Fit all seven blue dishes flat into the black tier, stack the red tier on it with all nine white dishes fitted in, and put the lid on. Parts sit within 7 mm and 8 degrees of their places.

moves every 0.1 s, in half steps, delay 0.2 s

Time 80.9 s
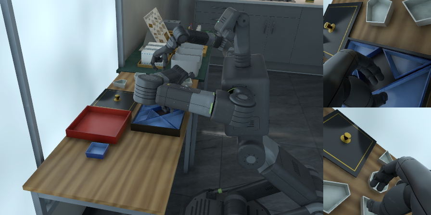C528 R503652645500600499402500521022t515529625i524565625m506565625r490541566l479539560e598622670 L515679580511598483562479424022t515473624i523435625m506436626r490459560l478460554e492613498

L423480408509476509500e492488391
L418484404509474509500r500500502e499490385
L418486404508474510500r500500502l501500501e506492389
L420488405508474510500e512500391
L420490405508476510500e517506394
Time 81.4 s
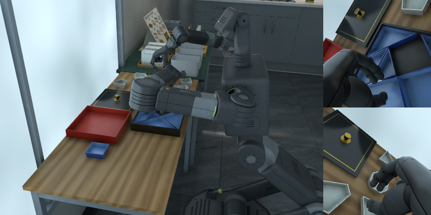C528 R503652644500600499402500521022t515529625i524565625m506565625r490541566l479539560e598622670 L500673564508599490574487434022t515472624i524435625m506435625r490459564l478460558e490610477

L420492405507476510500e523510401
L420496405507476510500e528510403
L421500403506474511500e532512409
L421504403506474511500e534516414
L419508402505474513500e536520420
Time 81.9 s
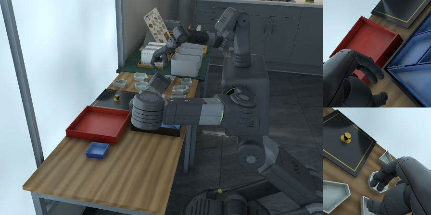C528 R503652645500600499402500521022t515529625i524565625m506565625r490541566l479539560e598621670 L481671542502600498586498450022t515472624i524435625m506435625r490460566l479460559e495611452

L418508404505474513500e537520429
L419510407505474513500e535518441
L424520411505476513500e533520447
L430528416504478511500e529522456
L444532431502482510500e520522470
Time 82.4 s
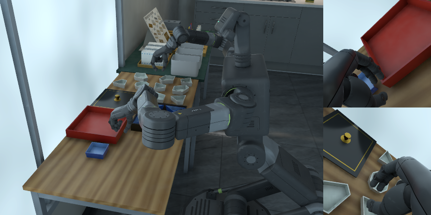C528 R503652645500600499402500521022t515529625i524565625m506565625r490541566l479539560e598622670 L461673520492600502595509469022t515472624i524435625m506435625r490460566l479460559e503615434

L459524451501486507500
L479516473
L492506488
hold
hold
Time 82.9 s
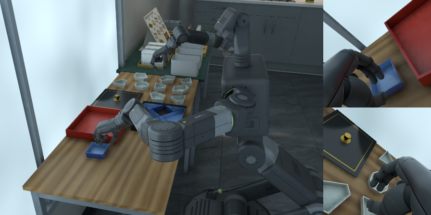C528 R503652644500600499402500521022t515529625i524565625m506565625r490541566l479539560e598622670 L448679506485599503597515482022t515472624i524435625m506435625r490460566l479460559e507619427

hold
L503510499t500496500i500504500m500504500
L503522499
L503532499t500496500i500504500m500504500
L501530498t500497500i500505500m500505500
L501524498t500497500
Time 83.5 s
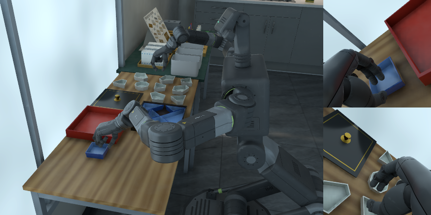C528 R503652645500600499402500521022t515529625i524565625m506565625r490541566l479539560e598622670 L449681506485599503597515482016t515469624i524437625m506438625r490460566l479460559e507620427

L501516498t500497500i500505500m500505500
Lt500496500i500505500m500505500
Lt500496500i500505500m500505500
Lt500496500i500505500m500505500
Lt500496500m500501500
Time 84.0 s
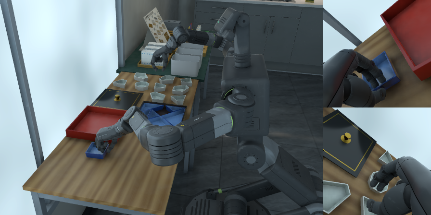C528 R503652644500600499402500521022t515529625i524565625m506565625r490541566l479539560e598622670 L448687506485599503597515482005t515464624i524444625m506445625r490460566l479460559e507623427

Lt500495498i499503498m500502498
L503500499t501489495i498505497m500505496r500500497l500500498
Lt502484493i497507496m499508495
L502488501m499507496r500500497l501500497
L502468501m499507497r500500497
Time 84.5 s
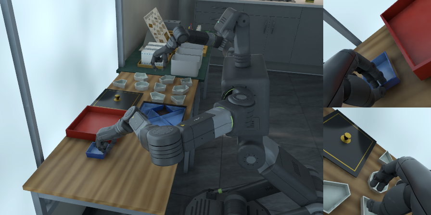C528 R503652645500600499402500521022t515529625i524565625m506565625r490541566l479539560e598622670 L448687506485599503597515482000t515462624i524447625m506447625r490459565l479460559e507623427

L505442504t502486495l501500498
L510416507501502503500i499508497m500507497r500500497l500500498e506460496
L517410516501506503500
L526426525501510503500r500500497l500500498
L540456542501514503500
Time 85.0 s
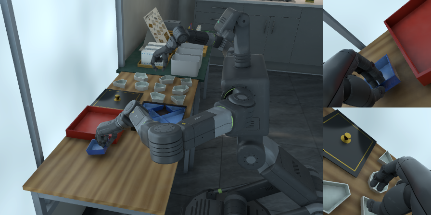C528 R503652644500600499402500521022t515529625i524565625m506565625r490541566l479539560e598622670 L449678507485599503597516482000t515460623i523447625m506447625r491460560l479460555e508620427

L557474563502520505500r499499498l500499498
L571484580501526507500e477492531
L579488584501528507500e474490539
L580490586503528508500r500499499l500499499
L579494584504528506500
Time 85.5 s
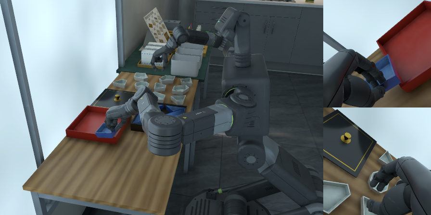C528 R503652644500600499402500521022t515529625i524565625m506565625r490541566l479539560e598621670 L459667518482598506593519470000t515460623i524447625m506447625r490459557l479459552e506615430

L578496585504528506500
L578498585504528506500r500498499e466500561
L580500586505528504500e465502568
L577504583505528504500e469506569
L577508583506528505500e471514575
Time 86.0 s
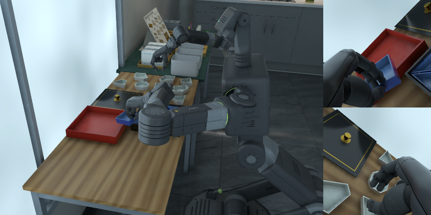C528 R503652645500600499402500521022t515529625i524565625m506565625r490541566l479539560e598621670 L477666539478597513583525450000t515460623i524447625m506447625r490458556l478458551e498615442

L578510581506528507500e473516580
L578516581506528505500e476522583
L575518582506528505500e479526585
L573520581506528505500e486528586
L572518579506528505500e490530585
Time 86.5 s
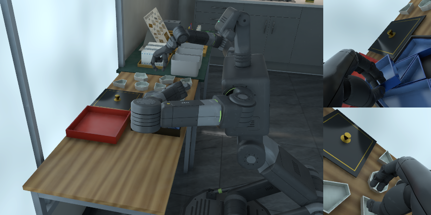C528 R503652645500600499402500521022t515529625i524565625m506565625r490541566l479539560e598622670 L495669559478595521568531434000t515460623i524447625m506447625r490457556l478458551e491618460

L565516569505524504500e493528574
L551514552504518502500e498522558
L534508533504512502500
hold
L505500502
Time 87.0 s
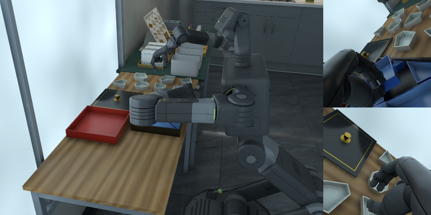C528 R503652645500600499402500521022t515529625i524565625m506565625r490541566l479539560e598622670 L511673577480594529553535423000t515460623i524448625m506447625r490457556l478458551e489624479

hold
hold
L500496500493500497500
L499494502485500493500
L498492505479500493500i498507497m499508495
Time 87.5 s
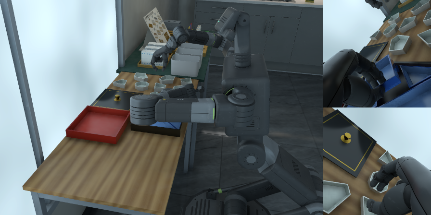C528 R503652645500600499402500521022t515529625i524565625m506565625r490541566l479539560e598621670 L513674579480593530551536422000t515460623i524447625m506447625r490457556l478458551e489625481

L498494505479498493500
L499506502485498493500
L499518497
L502526496
L501526498e499514506
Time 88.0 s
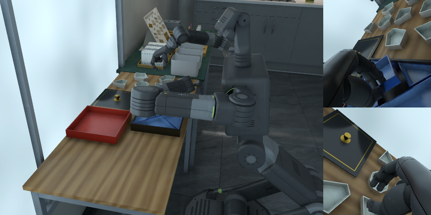C528 R503652645500600499402500521022t515529625i524565625m506565625r490541566l479539560e598621670 L512674580485597517553522418000t515461623i524447625m505448624r490457556l478458551e489619485

L501524498
L501524498
L501518498
L501512498
hold
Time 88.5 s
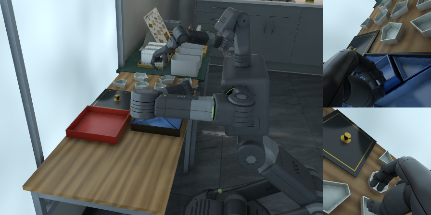C528 R503652645500600499402500521022t515529625i524565625m506565625r490541566l479539560e598622670 L512680580486598516553522418000t515461623i524447625m505448624r490457556l478458551e489622486

hold
hold
R488498483502490501500t500495500i500505501m500504500 L501502498t501493498i499504499m500504498
R472498465502476501500 Lt500501500i500501500m500501500
R449502442501460503500i500504500 L502500496i500499500m500499500
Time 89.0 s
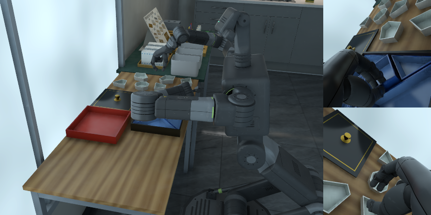C528 R503652645500600499402500521022t515529625i524565625m506565625r490541566l479539560e598622670 L512682580486598517553522418000t515460623i524447625m505447625r490457556l478458551e489624486

R436508427501448503500 L502498496t500502500i500499499m500499499
R428512417500440504500m500501500 Lt500503500i500498499m500498499
R423516413498436504500 L501496498t500504500i500498499m500498499
R422518410498436504500 Lt500512501i501489500m500490500r500502504l500501501
R422522410498438504500e400516473 L501492498t500519502i499486501m500487501r500501503l501502505
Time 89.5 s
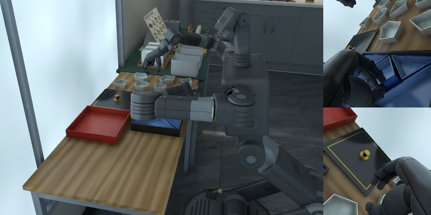C528 R491654632499600500401499489031t515524625i524570625m506569625r490541566l479539560e585623669 L512682580486598517553522418002t515461623i525445625m505444625r490457556l478458551e489624486

R425524414498438505500e401516466 L502476496t500515501m501489501r500502507l500501504
R424528415498438505500 L494458493500502500500t500505500r500500504l500501503
R424532415498438505500 L474454480500508500500t500499500r500500504l500500502
R424536415498440504500 L448462464498516499500t500497500r500500502e502456422
R426538416498440504500 L424474446496522498500r500500502l500500502e507456391
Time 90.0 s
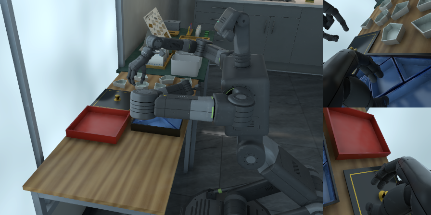C528 R473660612497600497419496441031t515524625i524570625m506570625r490541566l479539560e561628662 L512678580486598517553522418033t515479624i524431625m506431625r490459562l478460555e489621485

R428540417498440504500 L407480434495526498500e515452384
R429542420497442503500 L400486429495530496500r500501501l500500502e522452387
R433542426497446503500 L400486429497530497500r500501501e528446409
R448532441498458504500 L406486436497528497500l501500501e528446434
R466526458499470502500 L414490442498524499500r500500501e523458453
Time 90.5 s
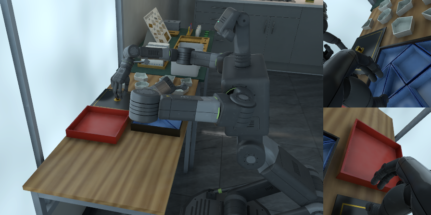C528 R455670593498600493456493410031t515524625i524570625m506570625r490541566l479539560e536634644 L495672568490598515538518409031t515476624i524430625m506430625r490459565l478460558e491611463

R480514476499482502500 L419492446498522499500e514498458
R490508489 L419496446496524498500e505546459
L416500442496526498500e500578461
L412504438496528498500e497578477
L405506433496530500500e497564492
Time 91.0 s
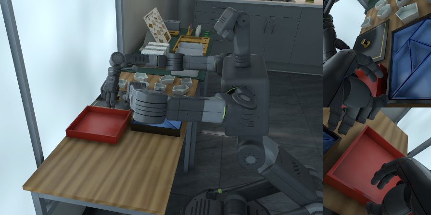C528 R446676583499600491479491403031t515524625i524570625m506570625r490541566l479539560e524635627 L473670554495599515519515403031t515476624i524430625m506430625r490459566l479460559e496606450

L401508431494532499500
L401510431494532499500
L404516435494530499500
L407514438496528500500
L423512448496522500500
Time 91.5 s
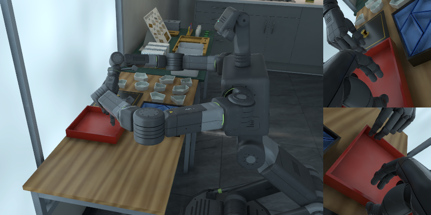C528 R446676583498600491479491403031t515524625i524570625m506570625r490541566l479539560e524635627 L451672538500599511496511401031t515476624i524430625m506430625r490459566l479460559e495621449

L443508461497516501500
L470504478497510501500
L489500491
hold
hold
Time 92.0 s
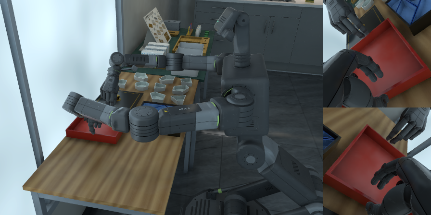C528 R446676583498600491479491403031t515524625i524570625m506570625r490541566l479539560e524635627 L434675527503600509479510403031t515476624i524430625m506430625r490459566l479460559e491626461

hold
L502498501499500502500
hold
hold
R504496500
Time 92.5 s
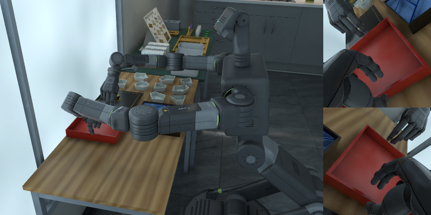C528 R446676583498600491479491403031t515524625i524570625m506570625r490541566l479539560e524635627 L434676527502600509479509403031t515476624i524430625m506430625r490459566l479460559e491626462

hold
R504498502
hold
hold
R502510501t500506500i500495500m500495500 L504510500t500496500i500505500m500505500
R504522502 L505522502
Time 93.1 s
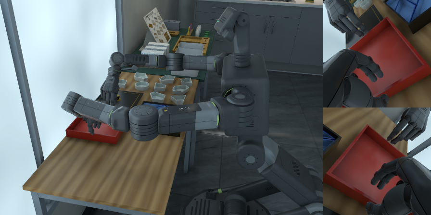C528 R446676583498600491479491403031t515524625i524570625m506570625r490541566l479539560e524635627 L434676527502600508479509403031t515476624i524430625m506430625r490459566l479460559e491626462

R504532500t500506500i500495500m500495500 L504532502t500496500i500506500m500505500
R503532499t500505500i500495500m500495500 L502530501t500496500i500506500m500505500
R503526499t500505500i500495500m500495500 L503526499t500496500i500506500m500505500e499510506
R502518501t500505500i500495500m500495500 L504518500t500496500i500506500m500505500
R504510502t500505500i500495500m500495500 L504510500t500496500i500506500m500506500
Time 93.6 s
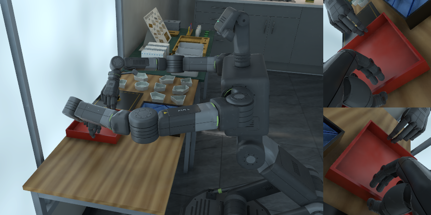C528 R446682583499600491479491403016t515531625i524563625m506563626r490541566l479539560e524637627 L434681527502600508479509403018t515470624i524438626m506438626r490459566l479460559e491628462

R504504502t500506500i500495500m500495500 L504504502t500496500i500506500m500506500
Rt500506500i500495500m500494500 Lt500496500i500506500m500506500
R503500499t500506500i500495500m500494500 Lt500496500i500501499m500501499
Rt501507498i499496499m500496498r500500499l500500499 Lt500496500m500500499
Rt502520491i497491496m499491494r500500497l501500498 Lt500499500i499504499m500502499
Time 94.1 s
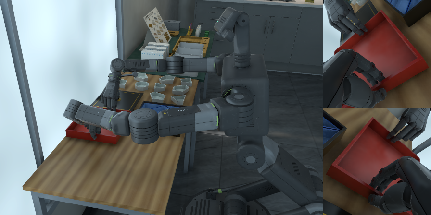C528 R446684583498600491479491403003t515538625i524556626m507556626r490541566l479539560e524639626 L434684527502600509479509403004t515465624i524445627m506445626r490459566l479460559e491629462

Rt504531484i496486493m498486491l501500497 Lt501489496i498511497m499509497r500500499l500500499
Rt505533482i496485492m498485491r500500497 Lt503477490i496517494m499515493r500500497l500500497
Ri497484493m499484491r500500497l501500497 L501498498t504469484i495519491m498517490
Rt506532484m502483491r500500497 Lm498515491r500500497
Ri498483493r500500497l500500498 Lt504469484i495519491m496516491r500500497l501499498
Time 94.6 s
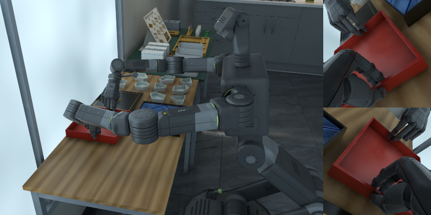C528 R446684583498600491479491403000t514541624i522555625m502555625r490541563l479539557e524639626 L434684527502600508479509403000t515462624i524447626m508447625r490459564l479460557e491629462

R504486502t503531484r500500497l500500498 L504488500i495518492l501499498
R505470502 L504470500r500500497l500499498
R509444504i493484493m495484491r500501497l500501498 L508444501
R516424503 L514422502i497519491r500500497l500500498
R532422508 L531422505e505460474
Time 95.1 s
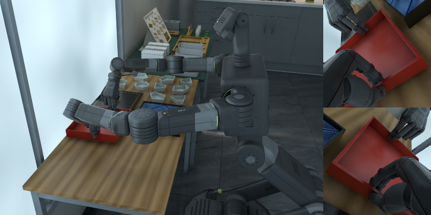C528 R446682583499600491479491403000t517540624i527555625m510555625r490540559l479539553e524639627 L434682527502600509479509403000t515462624i522447626m508447625r491459560l479459554e491629462

R552442512r499501499l500501499e531482553 L552442510r499499498l500499498e511468461
R574466520501500503500 L576468517e518478445
R592482524 L591482521502500501500e520488441
R604490527m495483490r500501499l500501499 L601488524501500503500t503469485i494518492r500499499l500500499e521488444
R608492529499500502500 L607492526e519488454
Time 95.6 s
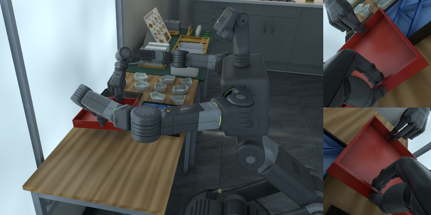C528 R457669586497600492479492403000t516541624i522555625m510555626r490542557l478541552e530634637 L445669530501600509479509403000t516462624i525447626m508447625r490459557l478458552e493621453

R608494529 L607492526e521488459
R606494528 L608494524502500501500e517488468
R606496528500500500500 L608494524e515488472
R606498528 L608498524501502503500e511486481
R606500528 L607500526e508484488
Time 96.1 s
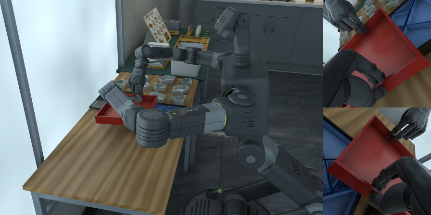C528 R481668592496600492479491403000t515541624i522555625m509555626r490543556l478542551e549635655 L469667536500600509479509403000t517462624i528448626m508447625r490458556l478458551e498618442

R606500528499500502500 L605498525e506482492
R604502527 L606502524e503480499
R602502526501500503500m496482489 L604502523
R589506522 L592506520499502502500
R570512516 L570512514
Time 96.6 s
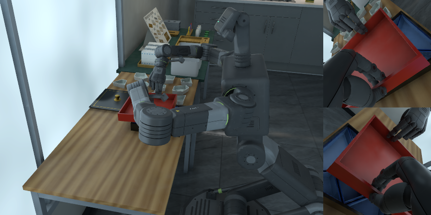C528 R505668598494600492479491403000t515541624i522555625m509555626r490543556l478542551e572634666 L493668542499600510479509403000t517462624i528448626m508447625r490458556l478458551e500614439

R543514511 L544514509
hold
L507502499
hold
hold
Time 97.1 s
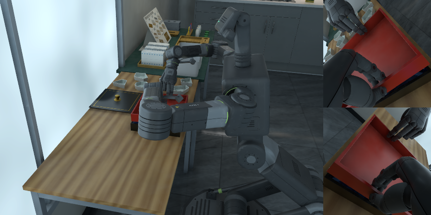C528 R517671601494600492479491403000t515541624i522555625m507555626r490543556l478542551e587631669 L505670545498600509478508403000t517462624i528448626m508447625r490458556l478458551e499611441

R503502499501500507500 L501502498502500505500
R503506499503502512500 L499508497503502512500t502468484i491518491m497515492r500499499
R503510499 L499510497
R500510500 L502510496
R500510500 L501512498
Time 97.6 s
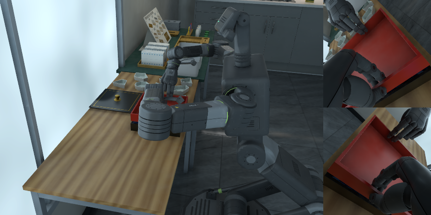C528 R517672601490599493479491403000t515541624i522555625m507555626r490543556l478542551e588631669 L504672545494599511478509403000t516462624i526448626m506447626r490458556l478458551e499611441

R500510500 L501512498e498500499
R500510500 L501510498
R500508500 L501508498
R500506500 L501506498
R500504500 L499506497
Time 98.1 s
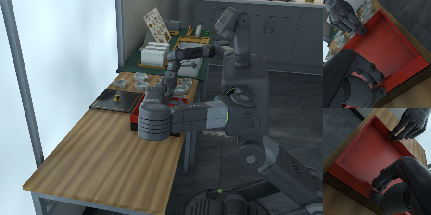C528 R517675601489599494479491403000t515541624i522555625m507555626r490543556l478542551e589631669 L505675545493599511477509403000t516462624i525448626m505447626r490457556l478458551e499612441

Rt503530485m498481489
hold
hold
Ri499484493m500483490
hold
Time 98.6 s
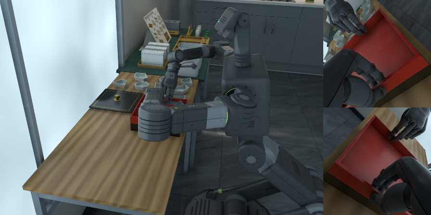C528 R517676601489599494479491403000t514541624i522555625m504555626r490543556l478542551e589632669 L504676545493599511477509403000t516462624i525448626m505447626r490457556l478458551e499613441

Rt501516494i499492497m500491496 Lt501483494i497510496m500508496
R503498499t499500500i497499500m498499500 L501498498t499500500i500501500m500501500
R503496499t499499500i498501500m498501500 L501496498t500501500i500499500m500499500
Rt500499500i498501500m499501500 Lt500501500i500499500m500498500
R500496500t500499499i499502499m499502499 L501496498t500501499i499498499m500498499
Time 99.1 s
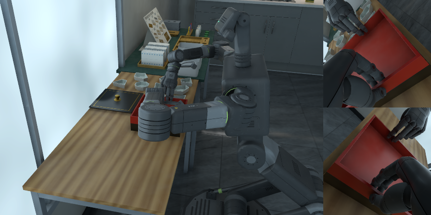C528 R517676601489599494479491403003t514539624i523557626m505557626r490543556l478542551e589632669 L504675545493599511477509403002t515464624i525446626m505446626r490457556l478458551e499613441

R501494498t500498499i499502499m499502499 Lt500502499i500497499m500498499
R503484499t500491500i500509499m500508499r500500503l500499503 L502482496t500508500i500491499m500492500r500501504l500501503
R503468499t500491501i501508500m501507500r500499504 L502464496t500509501i499489500m500490500
R501454507t501493501i502505501m502505500r500498507l501498506 L497448488500494500500t500505501i499492500m501493500r500502507l501502506
R497452521498502499500m502501500l501499504 L487446470500482500500i499497500r500501504
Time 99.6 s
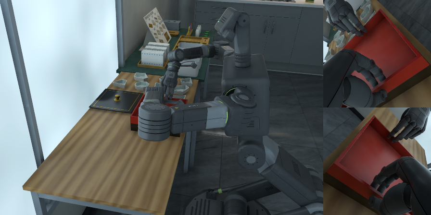C528 R517674601489599494479491403015t514533624i522563625m504563625r490542557l478541552e589631669 L504674545493599511477509403014t516469624i525440625m505440626r490458558l478459552e499612441

R494460548496506498500i501499500r500500503l500500503 L475450443498468499500m501499500r500500504l500500503e542472442
R489472578496510498500r500500502l500500502 L463456417497454497500r500500502l500500502e559476423
R488486600495512498500r500500502 L453460400497446497500r500500502e573484412
R486498610495514498500 L449464394497440497500r500500502
R485508612493514497500r500500502l501500501 L449466394497440497500r500500502l501500501
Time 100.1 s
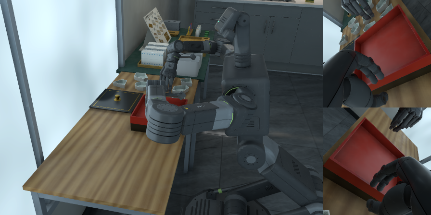C528 R515665612489599492475489404022t515529625i524565625m506566625r490541564l478540558e593628669 L499663534492599508500508400023t516472625i524434625m506435625r490459564l478460558e506607431

R484516613495512498500 L448470391496440494500
R485522612495512498500 L446472390498440495500
R486526610495512498500 L446474390498438495500
R486530608495514498500 L445478389498438495500
R485532607495514498500 L445482389498438495500
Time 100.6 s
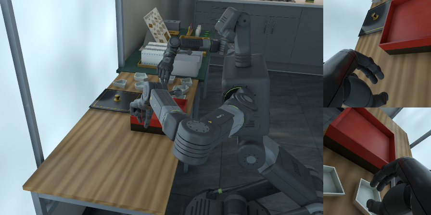C528 R512669638490599487465484408022t515529625i524565625m506566625r490541566l479540559e598627670 L486655508493600503547506412023t516472625i524434625m506434625r490459566l479461559e524609413

R485536605496512500500 L445486388498438495500
R485536601494512499500e468514499 L445488388498438495500
R489534587496510498500 L445490388500438496500e538514484
R491526568498508499500 L446494392500440496500e530510487
R496516544500506500500 L453496404500448496500e519506491
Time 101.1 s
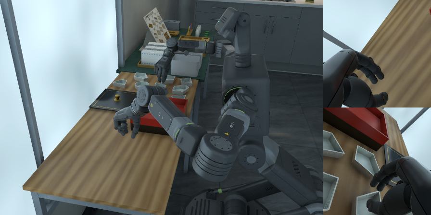C528 R508677663490598482455480413022t515529625i524565625m506566625r490541566l479540559e594630669 L474652482498600500584502446023t516472625i524434625m506434625r490459566l479461559e538615404

L463500422499458497500e511506494
L477500450500472500500
L489500475500486500500
hold
L501498498
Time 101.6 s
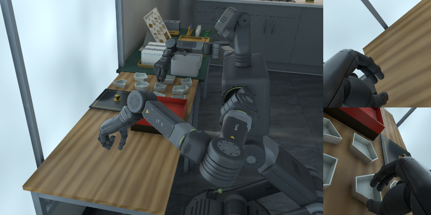C528 R507680670489598482452479415022t515529625i524565625m506566625r490541566l479540559e589632669 L464652464500600501598500478023t516472625i524434625m506434625r490459566l479461559e542617402

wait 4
R500496500
hold
hold
R501498498
hold
R501500498t500504500i500497500m500497500
R501510498t500506500i500495500m500495500
R501522498t500506500i500495500m500495500
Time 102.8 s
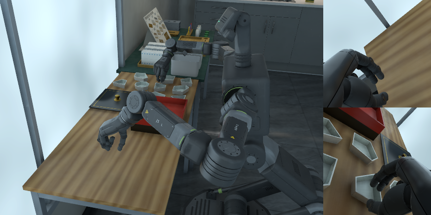C528 R507680670490598482452479415022t515529625i524565625m506566625r490541566l479540559e589632669 L464652464500600500598500479023t516472625i524434625m506434625r490459566l479461559e542617402

R501530498t500506500i500495500m500495500
R502528501t500505500i500495500m500495500
R502522501t500505500i500495500m500495500
R503516499t500506500i500494500m500495500
R501508498i500494500m500494500
